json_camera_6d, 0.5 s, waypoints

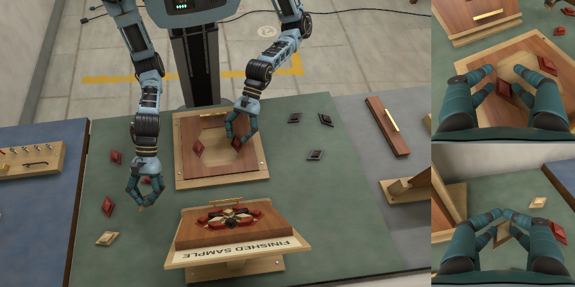R -207 167 775, -6 99 10, -99 -7 9, 0, tips 19 -9 128, 19 6 127, -19 18 131, -19 -18 131. L 74 -24 881, -29 94 17, -92 -33 23, 32, tips 19 24 131, 19 -24 131, -19 -24 131, -19 24 131. Base. Camera 1653, -4 -49 -87
{"right": {"position": [-0.207, 0.167, 0.775], "rotation": [-0.092, 0.096, -0.991, -0.994, -0.068, 0.085], "gripper": 0.000, "thumb": [0.019, -0.009, 0.128], "index": [0.019, 0.006, 0.127], "middle": [-0.019, 0.018, 0.131], "ring": [-0.019, -0.018, 0.131]}, "left": {"position": [0.074, -0.024, 0.881], "rotation": [-0.272, 0.092, -0.958, -0.917, -0.327, 0.229], "gripper": 0.032, "thumb": [0.019, 0.024, 0.131], "index": [0.019, -0.024, 0.131], "middle": [-0.019, -0.024, 0.131], "ring": [-0.019, 0.024, 0.131]}, "base": [0.000, 0.000, 0.000]}

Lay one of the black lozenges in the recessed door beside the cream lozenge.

{"right": {"position": [-0.119, 0.094, 0.785], "rotation": [0.254, 0.032, -0.967, -0.867, 0.451, -0.213], "gripper": 0.001, "thumb": [0.019, -0.009, 0.129], "index": [0.019, 0.006, 0.127], "middle": [-0.019, 0.006, 0.127], "ring": [-0.019, -0.005, 0.126]}, "left": {"position": [0.244, -0.120, 0.888], "rotation": [-0.281, 0.087, -0.956, -0.910, -0.342, 0.236], "gripper": 0.032, "thumb": [0.019, 0.025, 0.131], "index": [0.019, -0.024, 0.131], "middle": [-0.019, -0.025, 0.131], "ring": [-0.019, 0.023, 0.131]}, "base": [0.000, 0.000, 0.000]}
